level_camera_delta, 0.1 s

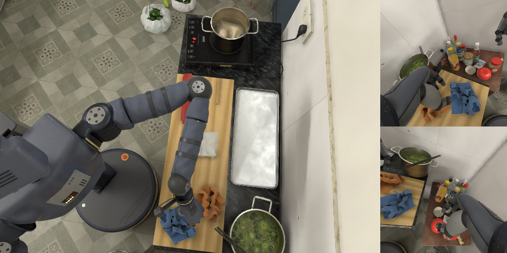R -155 1051 -230, 3 96 27, 90 9 -42, 17, tips 15 25 124, 15 69 125, 6 44 74, -10 40 66, -21 39 60. L -12 1049 -25, -25 96 -12, -70 -9 71, 17, tips 15 -24 125, 15 -70 125, 6 -44 74, -10 -40 66, -22 -39 59. Base. Camera 2007, 1 95 31, 100 -1 0

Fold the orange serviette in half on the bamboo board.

R500500500500500500501t500500500i499501500m500500499r500500500l500500500 L500500500500500500501t500501500i499501500m500500499r500501499l500500500 B500500569
